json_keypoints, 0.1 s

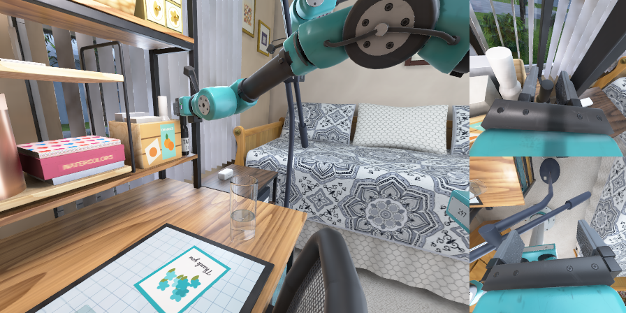R 610 -256 266, 0 0 -100, 0 -100 0, 94. L 954 -91 158, 88 -47 -11, -47 -88 -1, 34. Camera 532 526 189, 34 -90 -26, -93 -36 2
{"right": {"points": [610.4, -255.9, 385.7, 610.5, -198.9, 265.6, 610.5, -312.9, 265.7]}, "left": {"points": [848.8, -35.2, 171.2, 941.3, -115.0, 157.2, 966.6, -67.7, 157.9]}}

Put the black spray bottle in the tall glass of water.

{"right": {"points": [610.6, -256.1, 385.6, 610.6, -199.1, 265.6, 610.5, -313.1, 265.6]}, "left": {"points": [849.4, -35.6, 170.3, 941.9, -115.4, 156.4, 967.2, -68.1, 157.1]}}
